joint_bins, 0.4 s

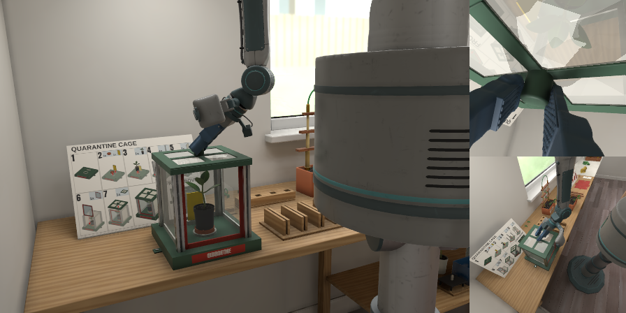R joints -39 61 121 -36 -47 -1, 384 426 282, 16 69 -71, -97 24 1, 26. Torso joints 508. Base. Camera -646 294 477, 98 3 -21, 2 -100 -3

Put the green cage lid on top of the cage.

128 129 127 128 128 128 117 128 128 128 128
